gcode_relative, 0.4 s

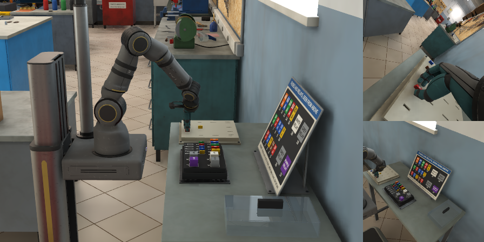R 341 242 17, 0 0 -100, 0 100 0, 16, tips 13 25 104, 21 53 105, 6 54 105. Base. Camera 313 -1685 681, 0 95 -31, 100 0 1

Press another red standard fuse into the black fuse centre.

G91 G1 X0.0 Y-0.1 Z-1.5 A0.0 B0.0 C0.0 S4.4
M100 (thumb) -0.1 6.0 0.1
M100 (index) -0.4 -6.0 0.0
M100 (middle) 0.0 -7.0 0.1
